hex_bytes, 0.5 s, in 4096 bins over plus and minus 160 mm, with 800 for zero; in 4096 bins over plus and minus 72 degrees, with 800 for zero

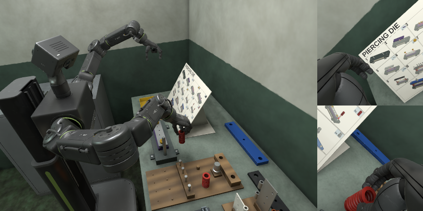R 55 549 618, 1 100 0, 98 -1 18, 21, tips 12 21 104, 20 54 106, 5 56 105, -9 35 48, -18 34 44. L -61 346 1079, 0 100 0, -98 0 -19, 65, tips 13 0 104, 20 -78 105, 5 -78 105, -8 -34 56, -18 -33 50. Base. Camera 680, -5 54 84, 100 9 0

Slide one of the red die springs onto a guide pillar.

D6860863D800800800EC18008008008008008008008008008008008008008008007F6800803800800800310800800800800800800800800800800800800800800800800800800
